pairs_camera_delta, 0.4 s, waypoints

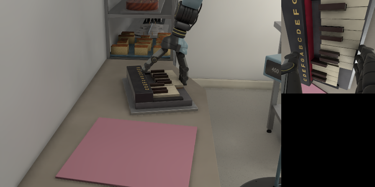R 106 -87 1540, -30 90 33, 94 23 24, 152, tips 0 -93 176, 30 91 178, 0 91 178, -30 91 178. Base. Camera 610, 0 -92 -39

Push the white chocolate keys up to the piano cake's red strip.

position x=-30 y=+2 z=-3 rotation rx=+0.2 ry=+0.0 rz=+0.1 thumb thumb_x=+0 thumb_y=+1 thumb_z=+0 index index_x=+0 index_y=-1 index_z=+0 middle middle_x=+0 middle_y=+0 middle_z=+0 ring ring_x=+0 ring_y=-1 ring_z=+0 | base forward=+0 left=+0 turn_left=+0.0
